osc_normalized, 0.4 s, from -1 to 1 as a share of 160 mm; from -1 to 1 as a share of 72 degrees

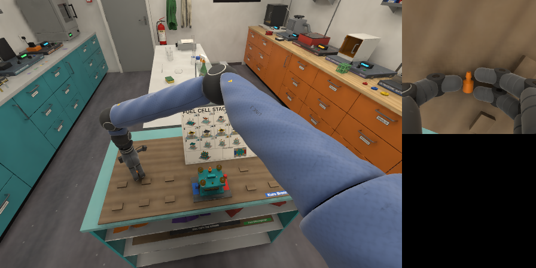R 681 294 11, 1 0 -100, -86 -51 -1, 16, tips 0 -21 159, 15 17 160, -15 18 160. Base. Head -4 42. Camera 141 -6 758, 74 -5 -67, -6 -100 0

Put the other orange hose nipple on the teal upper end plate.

[0.000, 0.000, 0.000, 0.000, 0.000, 0.000, 0.89, 0.000, -0.006, -0.005, 0.000, -0.033, 0.000, 0.000, 0.004, 0.001, 0.000, 0.000, 0.000, 0.000, 0.000]
